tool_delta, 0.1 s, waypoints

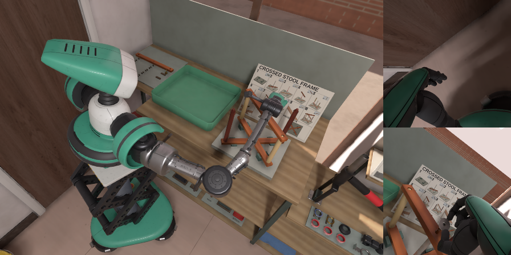R 389 697 751, 12 93 34, 55 -35 75, 11, tips 17 28 106, 18 64 108, 7 45 65, -10 42 59, -22 41 53. L -548 1508 870, 35 88 -31, 83 -45 -32, 96, tips 15 12 123, 21 -106 124, 4 -106 125, -13 -107 122, -28 -104 102. Base. Camera 1829, 4 75 66, 100 -6 0

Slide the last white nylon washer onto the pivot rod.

R500499502513500501497t500502499i501496498m500500500r500500500l500500500 L501500500500500500500 B500500500
